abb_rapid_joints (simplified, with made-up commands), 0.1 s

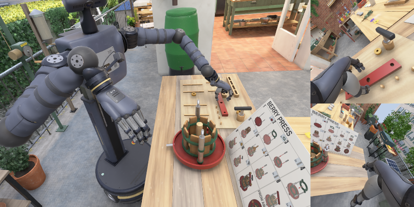R joints 74 57 -44 111 -115 97 -139, 538 -290 386, 0 0 -100, 100 0 0, 96, tips 15 -12 123, 21 106 124, 4 106 125, -13 107 122, -28 104 102. L joints 73 59 -103 85 39 -49 84, 599 430 55, 2 1 -100, -86 -50 -2, 48, tips 14 -15 124, 24 -78 125, 7 -78 125, -10 -40 66, -21 -39 60. Torso joints 739. Base. Camera 841 -534 745, -51 62 -59, 81 58 -10
T_ROB_R: MoveAbsJ [73.7,57.1,-43.6,111.3,-114.9,97.4,-138.7], v10, fine, tool0;
T_ROB_R: g_MoveTo 96.0;
T_ROB_R: Set_thumb [14.9,-12.1,123.0];
T_ROB_R: Set_index [21.1,105.7,124.2];
T_ROB_R: Set_middle [4.0,106.3,125.3];
T_ROB_R: Set_ring [-12.5,106.7,121.6];
T_ROB_R: Set_little [-28.1,104.4,102.2];
T_ROB_L: MoveAbsJ [73.3,59.4,-102.5,84.7,39.4,-49.5,83.8], v10, fine, tool0;
T_ROB_L: g_MoveTo 48.5;
T_ROB_L: Set_thumb [14.1,-14.7,124.3];
T_ROB_L: Set_index [23.9,-78.2,125.4];
T_ROB_L: Set_middle [6.7,-78.1,125.2];
T_ROB_L: Set_ring [-9.8,-40.1,65.9];
T_ROB_L: Set_little [-21.1,-38.9,59.6];
Set_torso [739.0];
Set_base [0.0,0.0,0.0];

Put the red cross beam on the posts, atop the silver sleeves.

T_ROB_R: Set_thumb [14.9,-12.0,123.1];
T_ROB_L: MoveAbsJ [73.7,59.2,-102.6,84.5,41.5,-49.8,82.0], v30, fine, tool0;
T_ROB_L: g_MoveTo 48.1;
T_ROB_L: Set_thumb [15.4,-14.8,124.3];
T_ROB_L: Set_ring [-9.9,-40.0,65.8];
T_ROB_L: Set_little [-20.8,-38.9,59.6];
